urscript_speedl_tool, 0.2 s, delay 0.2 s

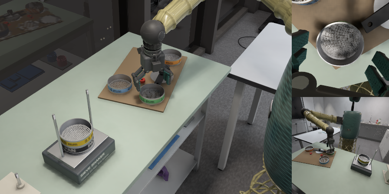R 30 784 1031, 1 100 0, 94 -1 33, 112. Base. Camera 860, 0 64 77, 100 -1 0

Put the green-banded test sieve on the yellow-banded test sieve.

speedl(in_tool([0.002, -0.003, 0.081, 0.00, 0.00, 0.00]), a=5)
rq_move(0)
set_base([0.000, 0.000, 0.00])
